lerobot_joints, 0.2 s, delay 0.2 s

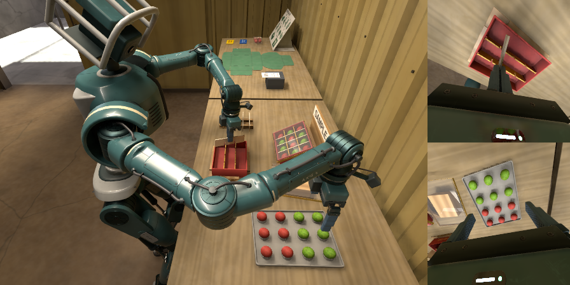R joints 84 50 -74 67 82 -100 30, 552 -398 187, -1 0 -100, -26 -97 1, 110. L joints 91 24 -101 105 -89 80 -93, 399 48 111, -4 0 -100, 12 -99 0, 2. Torso joints 413. Base. Camera 224 -758 746, 10 78 -62, 99 -16 -4
{"right_j1.pos": 83.9, "right_j2.pos": 50.3, "right_j3.pos": -73.7, "right_j4.pos": 66.6, "right_j5.pos": 81.7, "right_j6.pos": -99.6, "right_j7.pos": 29.8, "right_grip.pos": 100, "left_j1.pos": 91.3, "left_j2.pos": 24.1, "left_j3.pos": -100.5, "left_j4.pos": 104.9, "left_j5.pos": -88.9, "left_j6.pos": 80.2, "left_j7.pos": -92.8, "left_grip.pos": 2, "t1.pos": 413.2, "forward.pos": 0.0, "left.pos": 0.0, "turn_left.pos": 0.0}

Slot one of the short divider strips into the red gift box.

{"right_j1.pos": 83.8, "right_j2.pos": 50.3, "right_j3.pos": -73.7, "right_j4.pos": 66.6, "right_j5.pos": 81.8, "right_j6.pos": -99.6, "right_j7.pos": 29.8, "right_grip.pos": 100, "left_j1.pos": 89.7, "left_j2.pos": 11.9, "left_j3.pos": -99.8, "left_j4.pos": 98.4, "left_j5.pos": -89.0, "left_j6.pos": 80.9, "left_j7.pos": -103.9, "left_grip.pos": 0, "t1.pos": 413.2, "forward.pos": -0.1, "left.pos": 0.2, "turn_left.pos": 0.0}
